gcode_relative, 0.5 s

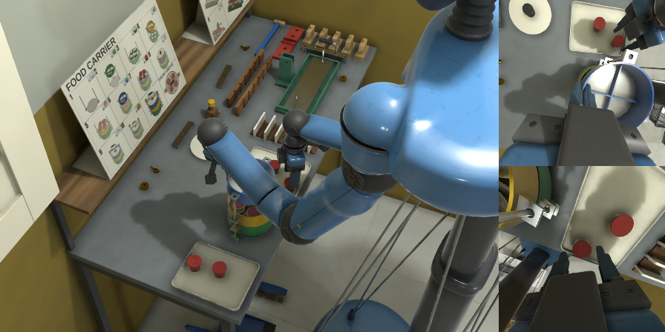R 426 -152 881, 0 0 -100, 68 -73 0, 54. L 529 15 1007, 0 -35 -94, -100 -7 2, 6. Base. Camera -142 965 2315, 36 -56 -74, -84 -54 0

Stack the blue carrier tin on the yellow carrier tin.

T1 G91 G1 X-1.3 Y0.4 Z0.5
T2 G91 G1 X-0.5 Y-1.2 Z-6.5 A0.0 B0.0 C0.0 S0.0
